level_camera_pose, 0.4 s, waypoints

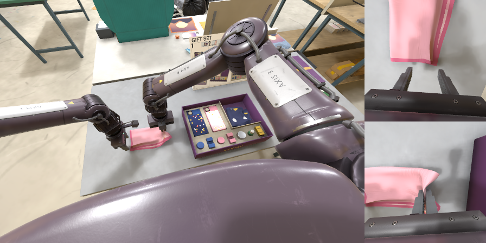R -95 631 317, 0 100 -1, 97 0 24, 4. L -276 644 247, 0 100 0, 24 0 -97, 55. Base. Head -14 60. Camera 691, 0 87 50, 100 0 0
R476658329500600499597500524004 L431661312500600500524500403055 B500500500 E500500

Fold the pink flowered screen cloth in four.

R475654329500600499597500524000
